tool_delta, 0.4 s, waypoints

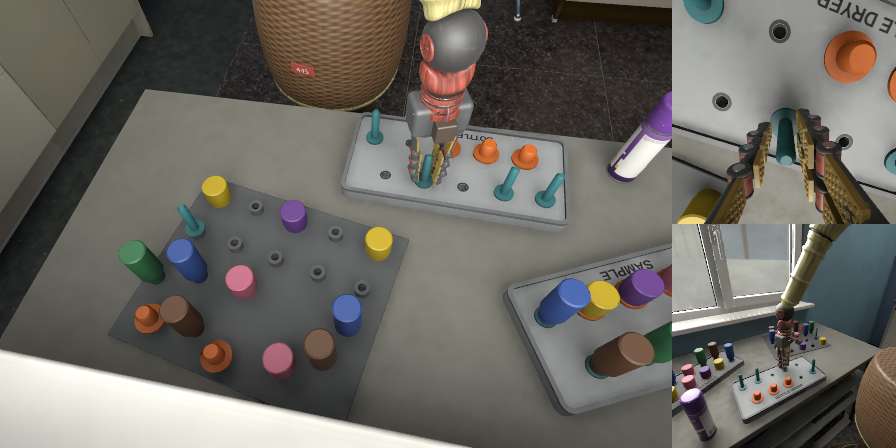R 139 653 495, 0 100 -1, 99 0 16, 26. Base. Camera 711, -4 86 51, 100 4 0

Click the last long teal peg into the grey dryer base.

R500486415501500500500 B500501500
